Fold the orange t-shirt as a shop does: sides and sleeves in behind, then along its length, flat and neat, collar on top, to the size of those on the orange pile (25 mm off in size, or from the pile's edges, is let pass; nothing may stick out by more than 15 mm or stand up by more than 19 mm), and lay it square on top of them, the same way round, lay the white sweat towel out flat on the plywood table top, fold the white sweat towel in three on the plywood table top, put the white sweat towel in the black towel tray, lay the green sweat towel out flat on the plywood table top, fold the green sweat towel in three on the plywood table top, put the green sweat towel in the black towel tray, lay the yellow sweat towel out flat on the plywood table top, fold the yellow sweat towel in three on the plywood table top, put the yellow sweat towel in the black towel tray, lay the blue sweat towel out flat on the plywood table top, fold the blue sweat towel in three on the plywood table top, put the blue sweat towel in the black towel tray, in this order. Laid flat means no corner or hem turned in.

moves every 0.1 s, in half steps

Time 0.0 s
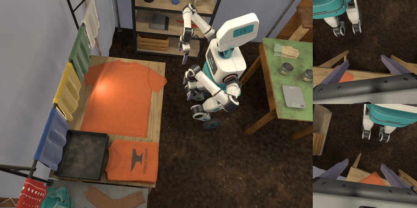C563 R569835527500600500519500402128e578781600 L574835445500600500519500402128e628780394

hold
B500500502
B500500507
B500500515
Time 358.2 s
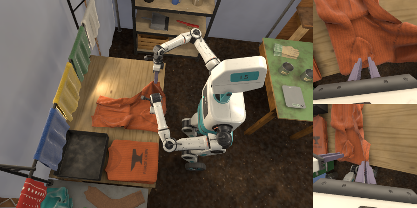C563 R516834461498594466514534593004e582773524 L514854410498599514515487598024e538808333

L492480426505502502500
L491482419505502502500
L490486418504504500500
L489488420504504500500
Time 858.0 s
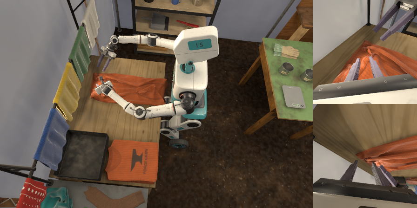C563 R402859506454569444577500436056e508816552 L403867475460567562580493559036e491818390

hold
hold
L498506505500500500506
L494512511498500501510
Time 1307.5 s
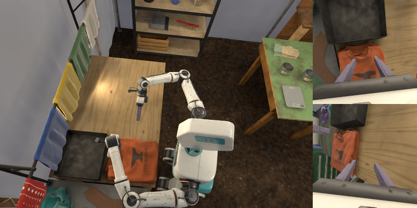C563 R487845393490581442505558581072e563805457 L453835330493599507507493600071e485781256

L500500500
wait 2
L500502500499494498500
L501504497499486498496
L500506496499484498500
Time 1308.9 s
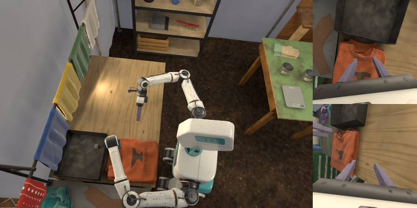C563 R487845393490581442505558581072e563805457 L453839328496600503469495595060e485782257

L501510497499472496495
L502512495499472496500
L502512495499472496497
L500512496499470496500
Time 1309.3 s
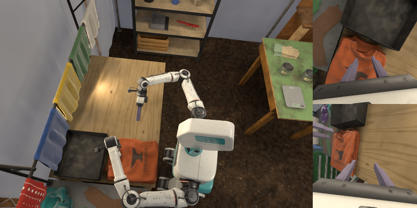C563 R487845393490581442505558581072e564804457 L454842327498600502450498586052e485782257

L501512497499470496500
L501512497499470496500
L501512497499470498496
L501512497499470498500
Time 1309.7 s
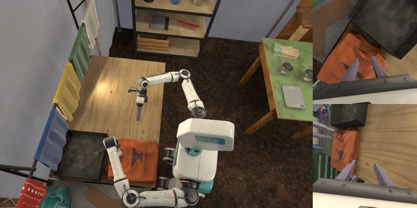C563 R487845393490581442505558581072e564804457 L454844327500600501431500573048e484783258

L501512497500470500500
L501514497500470500500
L501514497500470500497
L501512497500472500500
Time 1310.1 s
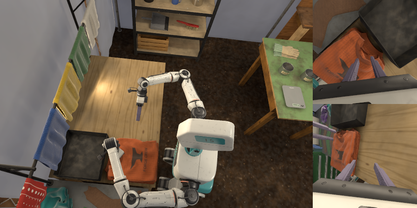C563 R487845393490581442505558581072e564804457 L454847326500600500416500555045e484783257

L501512497500472500500
L499512498500472500500
L499512498500474500500
L500510500500476500500
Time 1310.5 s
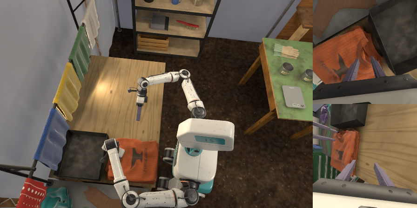C563 R487845393490581442505558581072e564804457 L454850325500600500407500536045e484784256

L502510499500476500497
L502510499500478500500
L500510500500480500500
L500510500500480500496
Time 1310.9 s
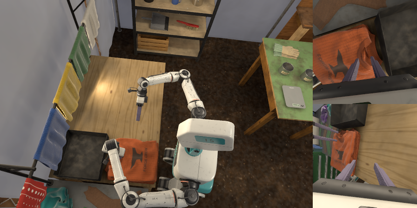C563 R487845393490581442505558581072e564804457 L454852325500600500402500520042e484785256

L500508500500482500500
L500508500500484500500
L500508500500486500500
L500504500500492500500
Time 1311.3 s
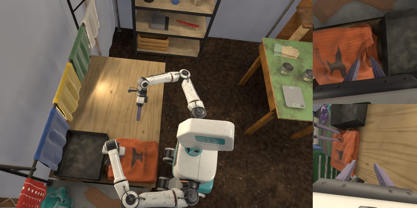C563 R487845393490581442505558581072e564804457 L454854325500600500400500507041e484785256

hold
hold
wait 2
L499500498
hold
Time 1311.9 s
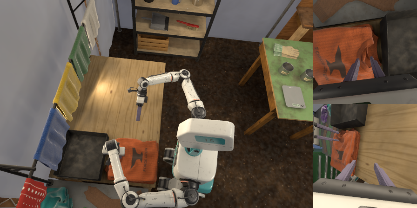C563 R487845393490581442505558581072e564804457 L454854325500600500400500506041e484785256

hold
hold
L497506499499498498497
L497512497499498498494
L497516497
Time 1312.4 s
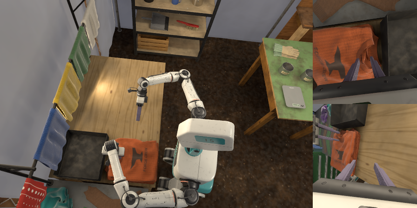C563 R487845393490581442505558581072e564804457 L454856325501600500400501506041e484786256

L496518495500500500491
L496516495
L496514495
hold
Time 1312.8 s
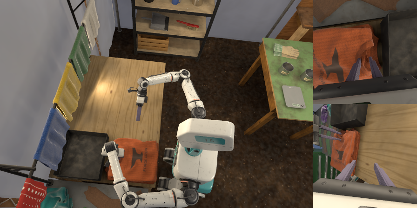C563 R487845393490581442505558581072e564804457 L453859324501600500400501506032e484788256

hold
L500500500
hold
L500500500498500501494
L500500500499500503500
L498500501501502502488
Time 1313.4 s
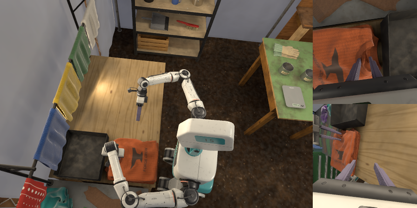C563 R487845393490581442505558581072e564804457 L453859324500600500400500506032e484788256

hold
L496502500500500500483
hold
L498500501500500500495
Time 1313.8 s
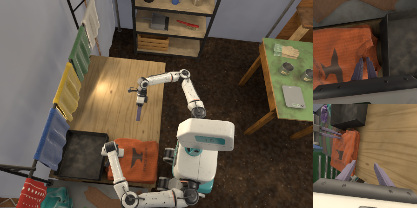C563 R487845393490581442505558581072e564804457 L452859324500600500400500506014e484788256

hold
L498500501500500500495
hold
L497500499
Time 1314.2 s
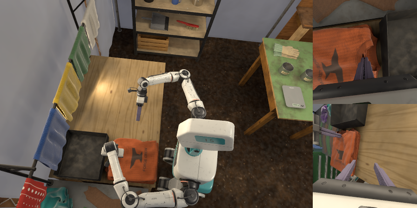C563 R487845393490581442505558581072e564804457 L452859324500600500400500506002e484788256

L496500500
hold
hold
L498500501
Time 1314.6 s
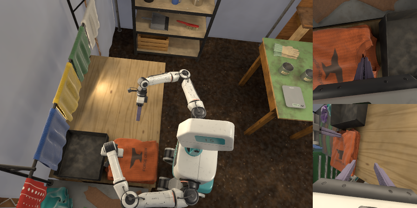C563 R487845393490581442505558581072e564804457 L451859324500600500400500506002e484788256

hold
L498500501
hold
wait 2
L497494499
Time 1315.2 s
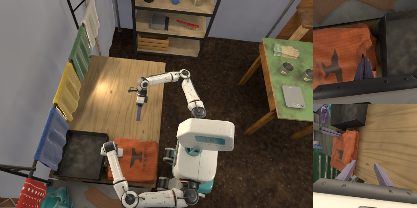C563 R487845393490581442505558581072e564804457 L451859324500600500400500506002e484788256

L496488500
L496482500
L494482502
L492482501
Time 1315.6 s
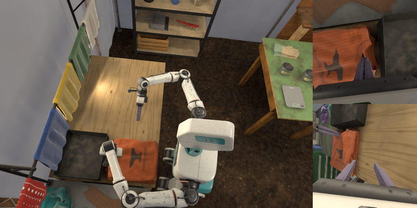C563 R487845393490581442505558581072e564804457 L450856324500600500400500506002e484787257

L491486499
L489490500
L487494501
L486498502
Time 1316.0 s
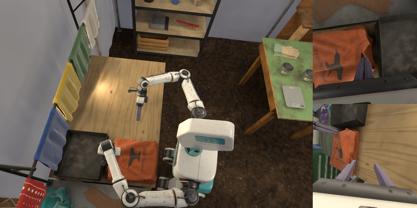C563 R487845393490581442505558581072e564804457 L447853324500600500400500506002e484786258

L486502502
L486504502
L485504500
L485504500
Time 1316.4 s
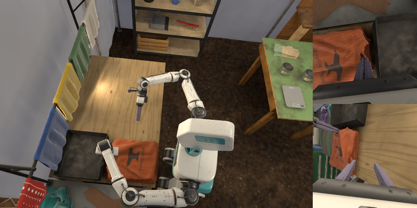C563 R487845393490581442505558581072e564804457 L444854324500600500400500506002e484787260

L486504502
L492504501
hold
hold
hold
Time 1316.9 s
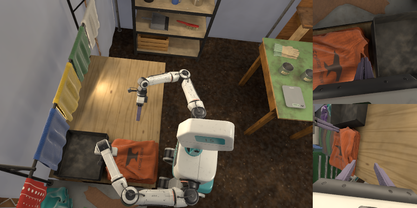C563 R487845393490581442505558581072e564804457 L443855324500600500400500506002e483787261

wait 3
L500494500
L500488500
L503486501
L504490500
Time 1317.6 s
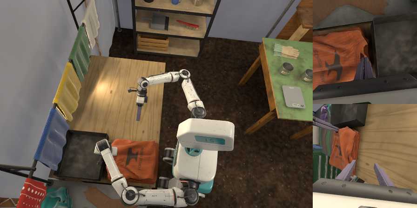C563 R487845393490581442505558581072e564804457 L443853324500600500400500506002e484786261

hold
L504504499
L506512500
L506518500
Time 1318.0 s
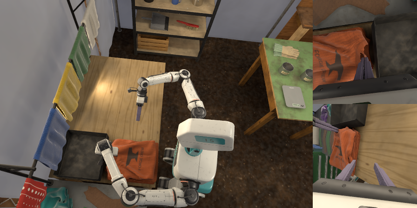C563 R487845393490581442505558581072e564804457 L444853324500600500400500506002e484786260

L508518499
L508518499
L508516499
L511514500
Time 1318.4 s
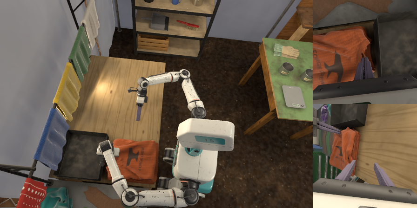C563 R487845393490581442505558581072e564804457 L446857324500600500400500506002e483788259

L513514499
L513512499
L513510499
L513510499
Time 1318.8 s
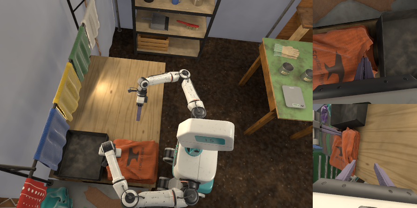C563 R487845393490581442505558581072e564804457 L448860324500600500400500506002e483789257

L511510500
L511508500
L510506498
L510504498
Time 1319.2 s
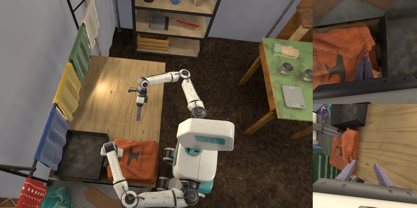C563 R487845393490581442505558581072e564804457 L451861324500600500400500506002e483789256

hold
hold
hold
hold
L500500500500498500511
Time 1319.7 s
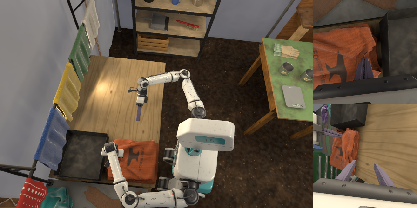C563 R487845393490581442505558581072e564804457 L451862324500600500400500506002e483789256

L500498500500498500517
L500496500
L500490500502500499506
L500480500
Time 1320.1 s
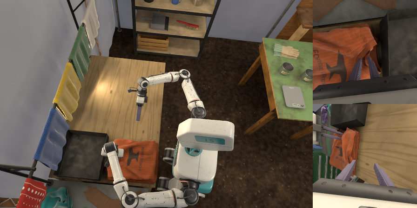C563 R487845393490581442505558581072e564804457 L451861324500600500400500505023e483789256

L500472500500500500504
L500468500499504498500
L500468500499508498507
L502468499500512500500
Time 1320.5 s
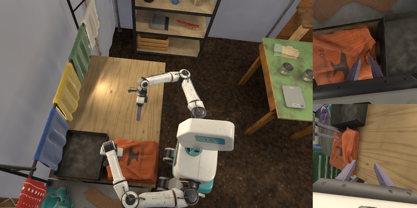C563 R487845393490581442505558581072e564804457 L451854324501600500400501508034e484786256

L502470499500516500506
L504470499500516500500
L504468499500516500506
L505468496500516500500
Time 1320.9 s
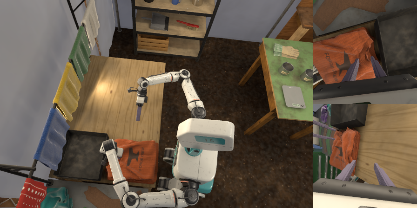C563 R487845393490581442505558581072e564804457 L452847324500600500402500520046e484783256

L506472493500516500506
L507474495500516500500
L505474496500514500505
L505476496500512500500
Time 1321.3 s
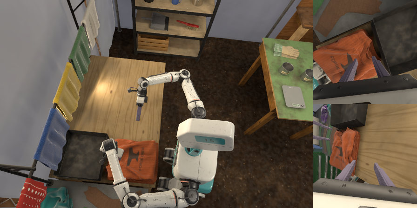C563 R487845393490581442505558581072e564804457 L453841322500600500405500531057e485781254

L505478496500512500503
L505480496500510500500
L505484496500508500500
L504490499
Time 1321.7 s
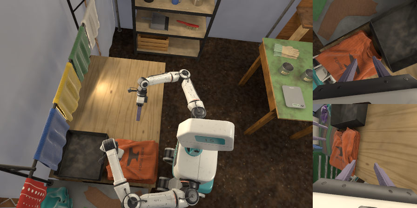C563 R487845393490581442505558581072e564804457 L454837321500600501408500539060e486779253

hold
hold
hold
hold
L506502500500508500500
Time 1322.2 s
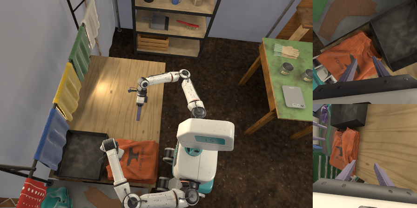C563 R487845393490581442505558581072e564804457 L455836321500600501408500539060e486779254

L513504501498514501503
L518506501498518501500
L520506503500518500500
L522506502500520500500
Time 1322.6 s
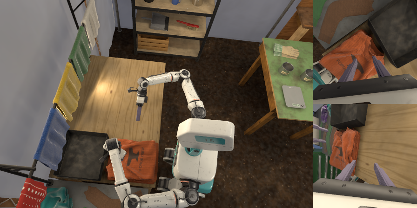C563 R487845393490581442505558581072e564804457 L458837322500600500413500550063e486779253

L524508501500522500500
L527508502500524500500
L527508502499526498504
L529510501499526498500
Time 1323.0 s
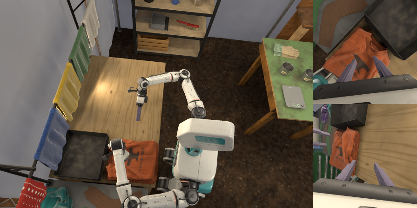C563 R487845393490581442505558581072e564804457 L464839322500600500424500565067e486780251

L529510501500528500500e503498492
L530510501500528500500
L532510500500528500503
L533514502500530500500
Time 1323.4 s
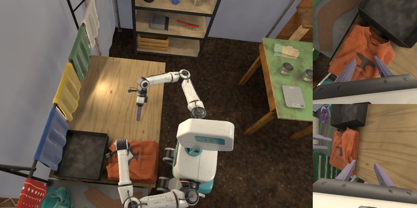C563 R487845393490581442505558581072e563804457 L471841322500600500439500579070e486780249

L533514502499532498500
L537514500499532498500
L540514499500532500500
L542514498500530500500
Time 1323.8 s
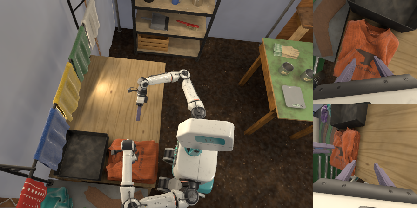C563 R487845393490581442505558581072e563804457 L478845323499600499460500592070e486782248

L540514499499530498500
L539514499499530498500
L539516499502530499500
L534518499502528499500
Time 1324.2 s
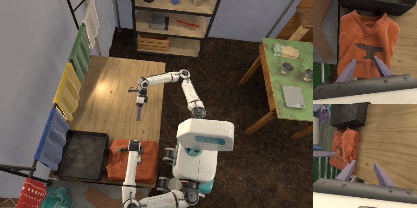C563 R487845393490581442505559581072e563804457 L487848322500600500482500598070e486784248

L527518498499528498500
L519518499499528498500
L513520499500524500500
L506522500500516500500
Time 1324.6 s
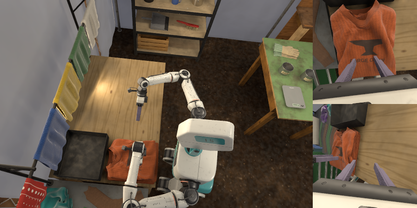C563 R487845393490581442505558581072e563804457 L492852322500600500502500600070e485786248

L503526501500508500500
L500530500500504500500
L500530500
L500530500
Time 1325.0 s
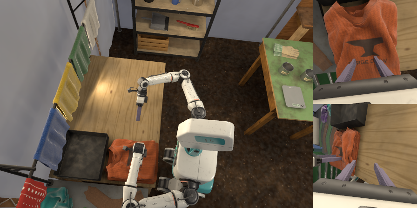C563 R487845393490581442505558581072e563804457 L492858322500600499507501600070e485789248

L500528500
L500516500
hold
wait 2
L500502500
